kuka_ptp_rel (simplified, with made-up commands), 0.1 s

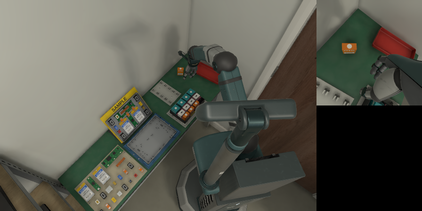R joints -8 50 85 44 67, 616 119 905, -29 52 -80, 43 -68 -59, 27, tips 15 35 125, 23 76 101, 5 78 107. Torso joints 689. Base. Camera -238 381 2134, 49 -4 -87, -16 -99 -5

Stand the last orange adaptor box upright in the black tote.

PTP_REL {A1 -0.07, A2 3.73, A3 -7.54, A4 3.54, A5 -8.60}
GRIP(26.5)
